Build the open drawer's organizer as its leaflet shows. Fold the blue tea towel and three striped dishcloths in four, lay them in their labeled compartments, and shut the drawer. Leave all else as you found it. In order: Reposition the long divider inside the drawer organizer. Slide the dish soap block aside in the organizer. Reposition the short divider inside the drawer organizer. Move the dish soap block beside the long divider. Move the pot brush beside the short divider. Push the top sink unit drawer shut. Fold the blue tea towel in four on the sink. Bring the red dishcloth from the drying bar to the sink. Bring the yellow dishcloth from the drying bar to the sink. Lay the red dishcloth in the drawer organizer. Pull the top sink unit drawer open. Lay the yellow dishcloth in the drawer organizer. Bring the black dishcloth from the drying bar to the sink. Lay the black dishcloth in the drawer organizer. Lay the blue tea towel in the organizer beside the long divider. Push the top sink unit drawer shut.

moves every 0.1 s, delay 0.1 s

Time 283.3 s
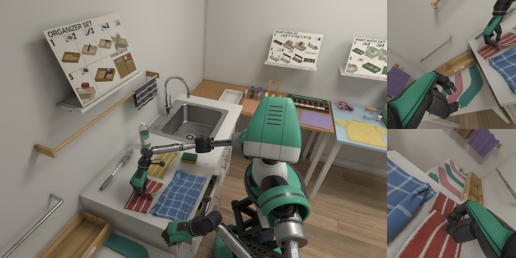C536 R434749442500600500461500408001t516541622i523558625m506557624r490543556l478542551e515712499 L483717363483599502598517486023t515472624i524434626m506434625r490460566l479461560e578698305

R501483500i499493498
R501482501
R502480501
R502477501m500494497
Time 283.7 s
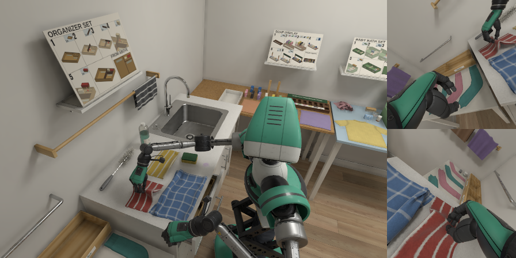C536 R434742442500600501462501407001t516541623i523558625m506557624r490543556l478542551e515709499 L483717363483599502598517486023t515472624i524434626m506434625r490460566l479461560e578698305

R503476500t500512496i499493497
R503477500
R503477500
R502476501
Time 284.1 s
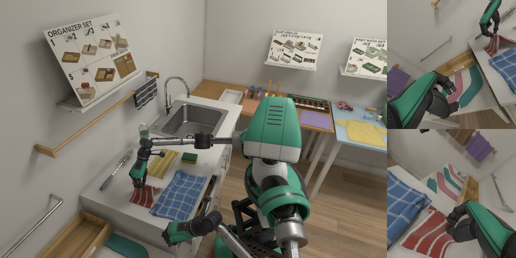C536 R435732442500600500462500407001t517542623i523558625m507556624r490543556l478542551e514705499 L483717363483599502598517486023t515472624i524434626m506434625r490460566l479461560e578698305

R502476500
R502476500
R503477501m499493497
R502479501
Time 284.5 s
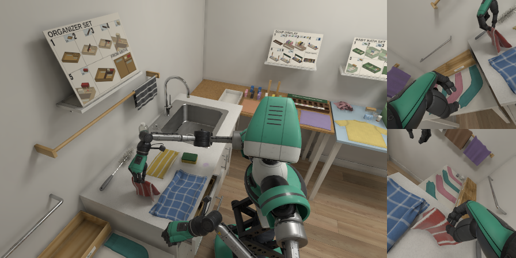C536 R436722442500600500462500407001t517542623i523558625m507556624r490543556l478542551e514701498 L483717363483599502598517486023t515472624i524434626m506434625r490460566l479461560e578698305

R502482501
R501487500i499492498
R501491500
hold
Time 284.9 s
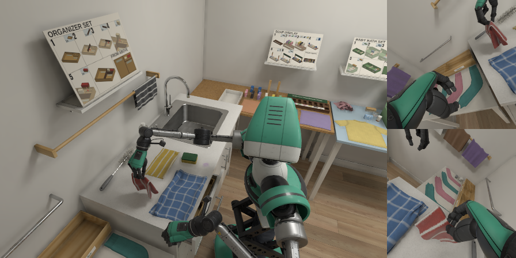C536 R437716443500600500462500407001t516541623i523557625m506556625r490543556l478542551e513697498 L483717363483599502598517486023t515472624i524434626m506434625r490460566l479461560e578698305

Rt500513495
Ri499492497
hold
hold
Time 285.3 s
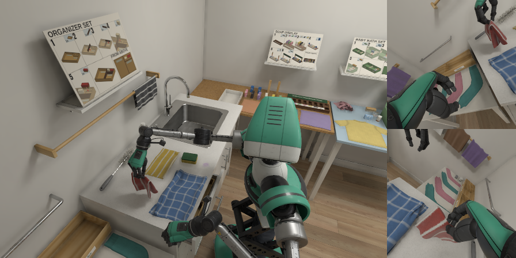C536 R437715443500600500462501407000t517541623i524557625m506556625r490543556l478542551e513696498 L483717363483599502598517486023t515472624i524434626m506434625r490460566l479461560e578698305

hold
hold
hold
hold
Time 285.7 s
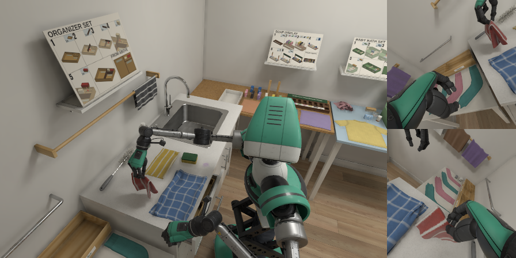C536 R437715443500600500462501407000t517541623i524557625m506556625r490543556l478542551e513696497 L483717363483599502598517486023t515472624i524434626m506434625r490460566l479461560e578698305

hold
hold
hold
R503498502500501500500 L499500502500501500500t500501500m500499500
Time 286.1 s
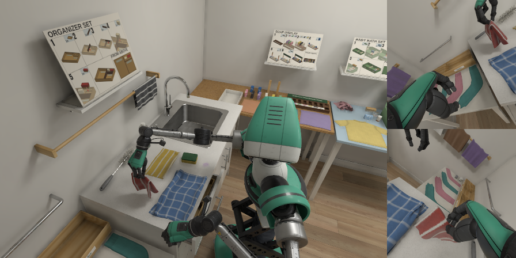C536 R437715443500600500462501407000t517541623i524557625m506556625r490543556l478542551e513696497 L483717363483599502598517486023t515472624i524434626m506434625r490460566l479461560e578698305

R506498505500503500500e502502514 L497501505500503501500i500499500
R510497510500505500500 L494503510501506502500m500499500
R514496514500506500500 L491504515501508503500t500501500i500499500m500499500
R518494517500508500500 L489505518501509503500
